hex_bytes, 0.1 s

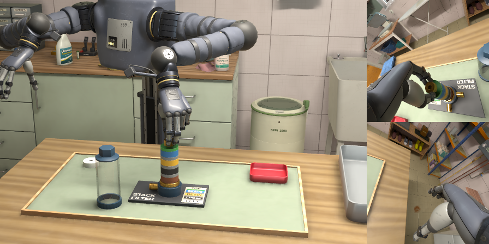R -509 452 1604, 0 100 0, -58 0 -81, 96, tips 15 -12 123, 21 106 124, 4 106 125, -13 107 122, -28 104 102. L -37 513 1349, -1 100 0, -31 0 95, 23, tips 15 -27 124, 24 -65 125, 6 -65 125, -10 -42 56, -22 -41 51. Base. Camera 693, 0 33 95, 100 0 0

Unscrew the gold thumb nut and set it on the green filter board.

80080080080080080000080080080080080080080080080080080080080080080080080080080B7FE564EBB800800800800800800800800800800800800800800800800800800
